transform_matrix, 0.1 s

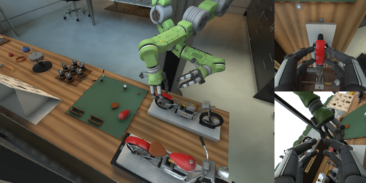R 496 -103 206, 48 -87 -7, -58 -26 -77, 16, tips 18 -16 147, 18 16 146, -18 15 146, -18 -16 147. L 511 -191 134, 19 35 -92, -90 43 -2, 31, tips 18 23 146, 18 -24 146, -18 -23 147, -18 23 146. Base. Camera 989 -327 689, -66 1 -75, -1 100 2
right matrix: -0.651 -0.584 0.485 0.496 -0.415 -0.261 -0.871 -0.103 0.636 -0.768 -0.073 0.206; gripper: 0.016; thumb: 0.018 -0.016 0.147; index: 0.018 0.016 0.146; middle: -0.018 0.015 0.146; ring: -0.018 -0.016 0.147
left matrix: -0.390 -0.902 0.186 0.511 -0.832 0.432 0.349 -0.191 -0.395 -0.019 -0.919 0.134; gripper: 0.031; thumb: 0.018 0.023 0.146; index: 0.018 -0.024 0.146; middle: -0.018 -0.023 0.147; ring: -0.018 0.023 0.146
base: 0.000 0.000 0.000

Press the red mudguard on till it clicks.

right matrix: -0.651 -0.584 0.485 0.496 -0.415 -0.261 -0.872 -0.102 0.636 -0.768 -0.072 0.206; middle: -0.018 0.016 0.146
left matrix: -0.397 -0.902 0.169 0.511 -0.840 0.431 0.330 -0.190 -0.371 -0.011 -0.929 0.147; index: 0.018 -0.023 0.146; ring: -0.018 0.023 0.147
